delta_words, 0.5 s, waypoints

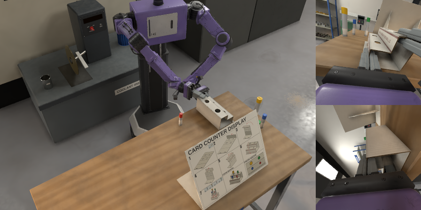R 236 1155 1257, 75 -1 -67, 0 100 -2, 6. L 296 1220 1294, 55 0 -83, -83 -1 -55, 6. Base. Camera 2127, -1 69 72, 100 2 0

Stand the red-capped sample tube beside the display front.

R left 25 down 1 away 21 tipaway 0 open 16 L left 18 away 27 tipaway 0 open 16 B500500500
